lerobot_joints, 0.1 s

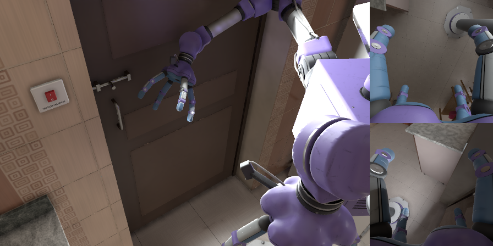R joints -14 109 115 -32 41 -131, 555 -286 1142, 38 72 -57, 44 -69 -58, 195, tips 0 -110 179, 110 0 179, 0 110 179, -110 0 179. L joints 24 146 122 -64 105 -106, 328 363 1351, 0 0 -100, 0 -100 0, 195, tips 0 110 179, 110 0 179, 0 -110 179, -110 0 179. Camera 518 588 1894, -3 -72 -69, -100 3 0
{"right_j1.pos": -13.6, "right_j2.pos": 109.0, "right_j3.pos": 115.2, "right_j4.pos": -31.7, "right_j5.pos": 41.4, "right_j6.pos": -131.4, "right_grip.pos": 100, "right_thumb_x.pos": 0.0, "right_thumb_y.pos": -109.8, "right_thumb_z.pos": 178.8, "right_index_x.pos": 109.7, "right_index_y.pos": -0.1, "right_index_z.pos": 179.3, "right_middle_x.pos": 0.0, "right_middle_y.pos": 109.6, "right_middle_z.pos": 178.9, "right_ring_x.pos": -109.5, "right_ring_y.pos": 0.0, "right_ring_z.pos": 178.9, "left_j1.pos": 24.1, "left_j2.pos": 146.3, "left_j3.pos": 122.3, "left_j4.pos": -63.6, "left_j5.pos": 104.8, "left_j6.pos": -105.8, "left_grip.pos": 100, "left_thumb_x.pos": 0.0, "left_thumb_y.pos": 109.8, "left_thumb_z.pos": 178.8, "left_index_x.pos": 109.9, "left_index_y.pos": 0.0, "left_index_z.pos": 178.8, "left_middle_x.pos": 0.0, "left_middle_y.pos": -109.9, "left_middle_z.pos": 178.8, "left_ring_x.pos": -109.9, "left_ring_y.pos": 0.0, "left_ring_z.pos": 178.8}

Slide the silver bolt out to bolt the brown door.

{"right_j1.pos": -17.1, "right_j2.pos": 116.9, "right_j3.pos": 116.8, "right_j4.pos": -16.2, "right_j5.pos": 36.0, "right_j6.pos": -140.0, "right_grip.pos": 100, "right_thumb_x.pos": 0.0, "right_thumb_y.pos": -109.6, "right_thumb_z.pos": 178.9, "right_index_x.pos": 109.6, "right_index_y.pos": -0.1, "right_index_z.pos": 179.4, "right_middle_x.pos": 0.0, "right_middle_y.pos": 109.3, "right_middle_z.pos": 179.0, "right_ring_x.pos": -109.3, "right_ring_y.pos": 0.0, "right_ring_z.pos": 179.0, "left_j1.pos": 24.2, "left_j2.pos": 146.3, "left_j3.pos": 122.3, "left_j4.pos": -63.5, "left_j5.pos": 104.9, "left_j6.pos": -105.7, "left_grip.pos": 100, "left_thumb_x.pos": 0.0, "left_thumb_y.pos": 109.8, "left_thumb_z.pos": 178.8, "left_index_x.pos": 109.9, "left_index_y.pos": 0.0, "left_index_z.pos": 178.8, "left_middle_x.pos": 0.0, "left_middle_y.pos": -109.9, "left_middle_z.pos": 178.8, "left_ring_x.pos": -109.9, "left_ring_y.pos": 0.0, "left_ring_z.pos": 178.8}
